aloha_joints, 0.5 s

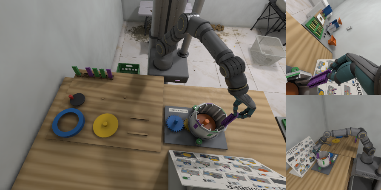R joints -39 23 -17 71 27 44 -52, 554 290 1075, 30 -5 -95, 49 87 11, 1, tips 12 32 104, 21 45 105, 6 46 105. Torso joints 479. Base. Camera 830 -87 1621, -53 -4 -85, -8 100 0
[-0.675, 0.407, -0.294, 1.232, 0.468, 0.774, -0.902, 0.01, 0.012, 0.032, 0.104, 0.021, 0.045, 0.105, 0.006, 0.046, 0.105, 0.479, 0.000, 0.000, 0.000]

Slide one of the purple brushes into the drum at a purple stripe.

[-0.556, 0.488, -0.248, 1.122, 0.597, 0.905, -0.959, 0.00, 0.014, 0.043, 0.100, 0.019, 0.041, 0.103, 0.005, 0.040, 0.101, 0.479, 0.000, 0.000, 0.000]
